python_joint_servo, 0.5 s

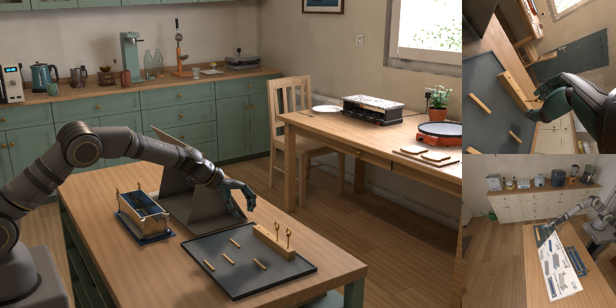R joints 10 44 20 75 -72 30 50, 685 -28 129, 15 -34 -93, 99 -2 17, 32, tips 13 17 104, 18 61 105, 3 61 105. Torso joints 578. Base. Camera 66 -1125 716, 45 84 -31, 87 -48 -4
arm.servo_j([0.175, 0.775, 0.347, 1.317, -1.260, 0.531, 0.874])
arm.gripper.move(0.032)
arm.move_thumb(0.013, 0.017, 0.104)
arm.move_index(0.018, 0.061, 0.105)
arm.move_middle(0.003, 0.061, 0.105)
torso.move(0.578)
base.move(0.000, 0.000, 0.000)

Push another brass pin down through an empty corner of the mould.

arm.servo_j([0.237, 1.158, 0.485, 0.706, -1.127, 0.601, 0.388])
